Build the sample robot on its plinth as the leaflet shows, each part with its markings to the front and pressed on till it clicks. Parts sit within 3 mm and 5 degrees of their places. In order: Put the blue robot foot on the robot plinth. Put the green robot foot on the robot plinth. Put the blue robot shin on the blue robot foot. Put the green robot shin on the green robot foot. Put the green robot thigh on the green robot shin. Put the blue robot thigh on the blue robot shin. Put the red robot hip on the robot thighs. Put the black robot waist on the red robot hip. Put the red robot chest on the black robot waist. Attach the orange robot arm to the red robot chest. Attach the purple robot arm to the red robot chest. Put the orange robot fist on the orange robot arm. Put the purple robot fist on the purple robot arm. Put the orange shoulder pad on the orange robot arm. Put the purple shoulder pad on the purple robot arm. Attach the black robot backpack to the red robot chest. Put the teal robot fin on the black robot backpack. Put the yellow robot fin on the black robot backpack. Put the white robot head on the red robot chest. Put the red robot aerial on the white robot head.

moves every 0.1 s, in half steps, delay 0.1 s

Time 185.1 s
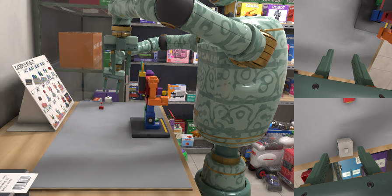C515 R454586601482598499404482479058e527517633 L479541478501600500600499509037e515487416

R494504503514422503500
R494504503514424503500
R494504503514424503500
R494504503516422504500
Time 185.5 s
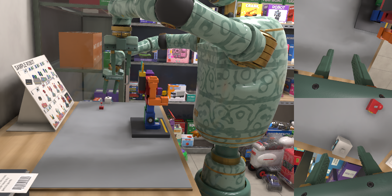C515 R452587602480598499433486427058e526516633 L479541478501600500600499509037e516487416

R494504503517424503500
R494506503516430501500
R496504501513444501500
R499502501510458501500
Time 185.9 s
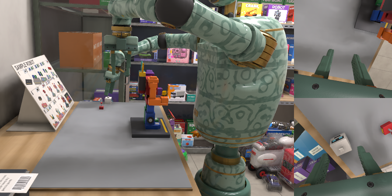C515 R451588602478598499482495402058e525515632 L479541478501600500600499509037e516487416

R500502500504474501500
R500500500501490501500
hold
R500500500500500500500
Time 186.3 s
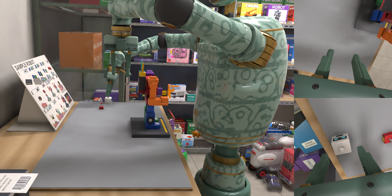C515 R450589602477597499498499400058e525515632 L479541478501600500600499509037e516487416

hold
hold
R501506501
R503514500
R501524499
